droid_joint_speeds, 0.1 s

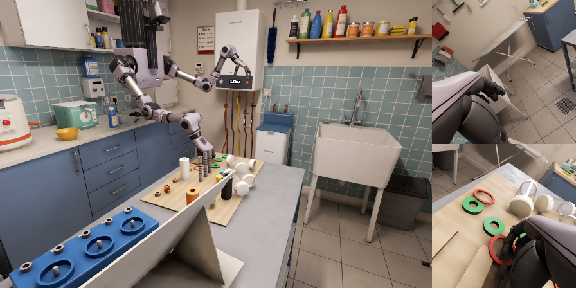R joints 37 2 56 8 -64 -1, 660 -271 18, -13 10 -99, 99 1 -13, 6, tips 15 31 108, 22 62 110, 5 43 74, -11 40 66, -27 38 60. L joints 57 26 95 27 -115 2, 592 425 424, 0 0 -100, -100 0 0, 96, tips 15 12 123, 26 -105 124, 5 -106 125, -16 -106 122, -40 -102 103. Torso joints 795. Base. Camera 1195 -1240 496, -41 85 -33, 90 44 1

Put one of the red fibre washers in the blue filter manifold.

[0.01, 0.00, -0.05, 0.00, 0.04, -0.01, 0.93, 0.000, 0.000, 0.000, 0.000, 0.000, 0.000, 0.000, 0.000, 0.000, 0.000, 0.000, 0.000, 0.000, 0.000, 0.000, 0.00, 0.00, 0.00, 0.00, 0.00, 0.00, 0.00, 0.000, 0.000, 0.000, 0.000, 0.000, 0.000, 0.000, 0.000, 0.000, 0.000, 0.000, 0.000, 0.000, 0.000, 0.000, 0.000, 0.000, 0.000, 0.00]
